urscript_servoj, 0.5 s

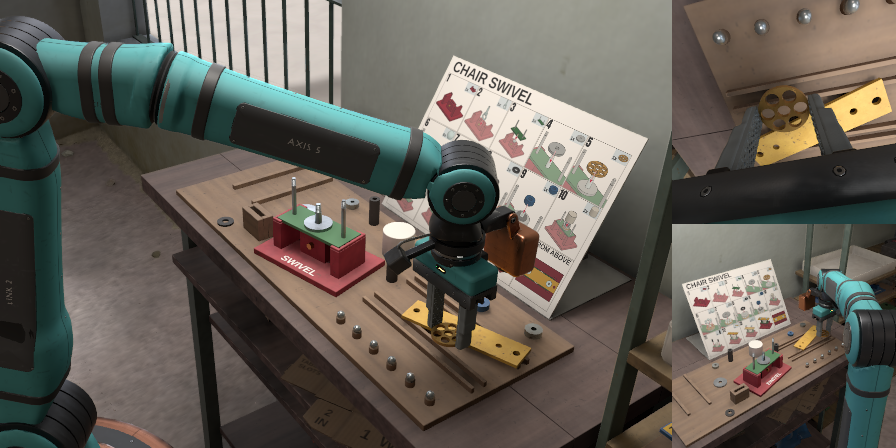R joints 47 3 104 0 73 -40, 481 -454 72, 0 -1 -100, 12 99 -1, 46. Camera -212 -989 757, 57 63 -52, 74 -67 0
servoj([0.8235, 0.0508, 1.8102, -0.0022, 1.2708, -0.7045])
rq_move(149)

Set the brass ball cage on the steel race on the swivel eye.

servoj([0.6225, -0.1036, 1.8450, 0.0040, 1.3919, -0.6061])
rq_move(172)
